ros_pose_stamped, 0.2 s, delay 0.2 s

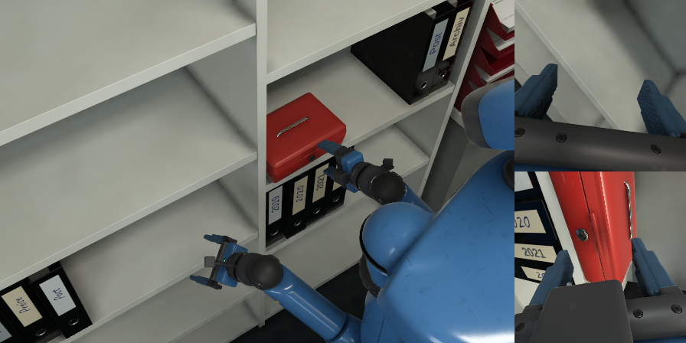R 486 30 986, 91 5 -42, 42 2 91, 71. L 462 418 880, 76 31 -56, 57 -74 36, 94. Camera -241 708 2214, 51 -33 -79, -55 -84 -1
right_pose: {position: {x: 0.4864, y: 0.0295, z: 0.9858}, orientation: {x: 0.582, y: 0.609, z: 0.392, w: 0.370}}
right_gripper: {position: 0.0707}
left_pose: {position: {x: 0.4622, y: 0.4181, z: 0.8795}, orientation: {x: 0.808, y: 0.360, z: 0.467, w: 0.015}}
left_gripper: {position: 0.0940}

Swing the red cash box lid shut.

right_pose: {position: {x: 0.4575, y: 0.0285, z: 0.9987}, orientation: {x: 0.583, y: 0.609, z: 0.390, w: 0.370}}
right_gripper: {position: 0.0704}
left_pose: {position: {x: 0.4621, y: 0.4182, z: 0.8796}, orientation: {x: 0.807, y: 0.360, z: 0.467, w: 0.015}}
